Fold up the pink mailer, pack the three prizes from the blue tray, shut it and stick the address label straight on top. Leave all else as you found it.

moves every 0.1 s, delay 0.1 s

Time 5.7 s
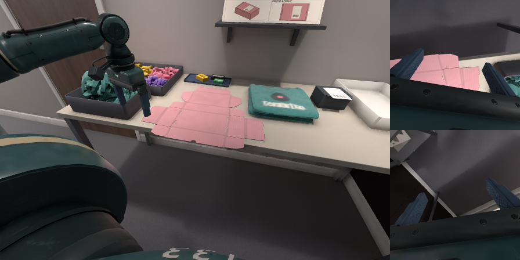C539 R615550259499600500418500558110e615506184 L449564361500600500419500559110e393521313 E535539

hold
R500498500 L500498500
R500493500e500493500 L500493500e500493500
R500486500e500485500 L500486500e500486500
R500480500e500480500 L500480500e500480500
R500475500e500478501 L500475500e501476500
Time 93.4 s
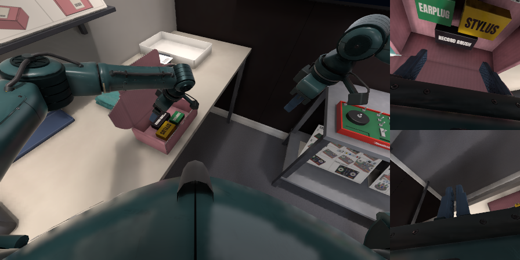C552 R565579338491599514430504429000e621521275 L464607362454585526452500412098e425540315 E500552

R470473500496474500500 L503484488496516495478
R481483500497484500500 L502487485496519494500
L502490482496520494479
L501494480497520494500e472492490
L501496479498520494478e473491489
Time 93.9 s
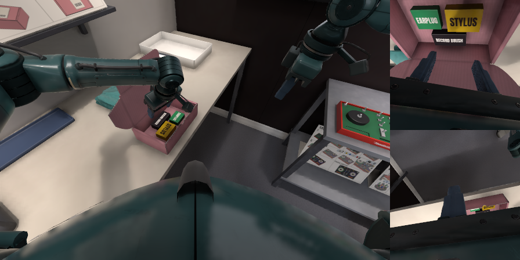C552 R557572338488599507449500414000e617518281 L465600354473591533425502434060e410535311 E500552

L500497479499520495500e472496487
L500498479499520495479e473499486
L500498479500521495500
L500498479501521495479
L499498479502520496500
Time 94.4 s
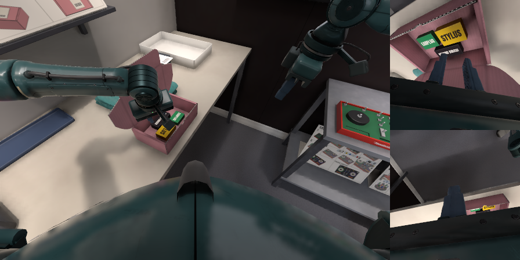C552 R557572338488599507449500414000e617518281 L465599342496592539406510467022e395534303 E500552

L500498479502520496478
L500497479503520496500
L500498481504519496500
L500499488503512497500
hold
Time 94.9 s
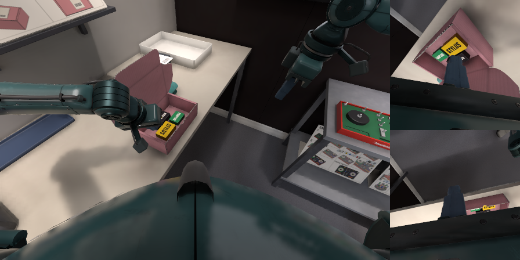C552 R557572338488599507449500414000e617518281 L465597332516589543402518501000e384535293 E500552

hold
hold
hold
B500498502
L500500500 B501496506
B502493510
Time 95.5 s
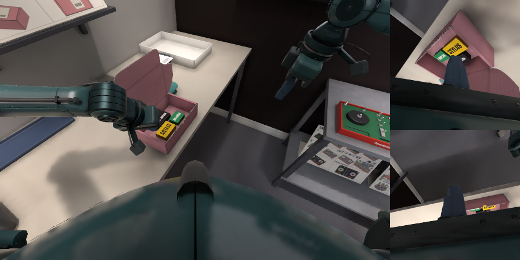C552 R557572338488599507449500414000e617518281 L465597332516589542402518501000e384535293 E500552

B502490513
B502487517
B503484520
B504482524
B505480527
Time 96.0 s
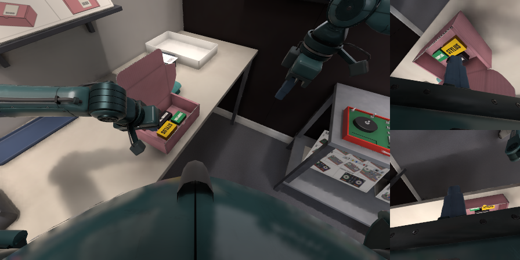C552 R557572338488599507449500414000e617518282 L465597332516589542402518501000e384535292 E500552

B506477531
B506474534
B506472538
B507470540
B508469542
